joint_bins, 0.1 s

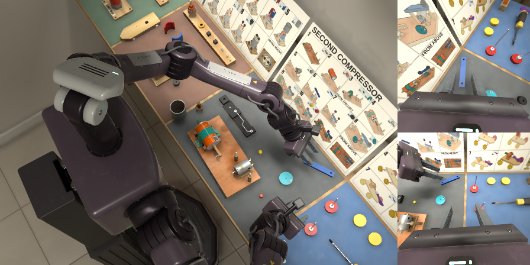R joints 27 89 -65 132 -15 -36 -88, 430 -276 147, 63 11 -77, 17 -98 0, 55. L joints 60 5 -81 57 -39 -14 -118, 592 -145 77, 30 -54 -79, -87 -50 0, 36. Torso joints 832. Base. Camera 99 -461 1516, 14 37 -92, 87 -49 -7

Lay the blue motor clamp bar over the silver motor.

128 128 128 128 128 128 128 128 128 124 127 120 130 131 126 83 128 128 128 128
